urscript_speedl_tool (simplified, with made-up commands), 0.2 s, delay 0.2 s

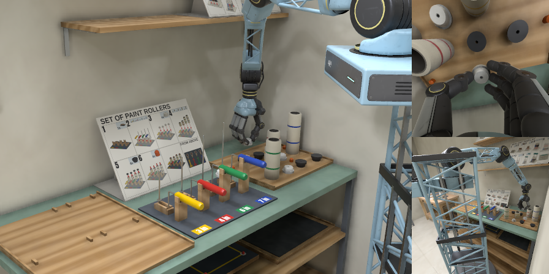R 186 666 2004, 0 100 1, -88 0 -47, 31, tips 0 -26 175, 30 22 177, 0 28 178, -30 22 177. Base. Camera 750, 0 32 95, 100 -1 0

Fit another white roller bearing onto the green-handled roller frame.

speedl(in_tool([0.124, 0.184, -0.090, -0.01, 0.00, 0.05]), a=5)
rq_move(228)
set_thumb([0.000, -0.005, 0.005])
set_index([0.000, 0.000, 0.000])
set_middle([0.000, 0.000, 0.000])
set_ring([0.000, 0.006, 0.005])
set_base([0.000, 0.000, 0.00])
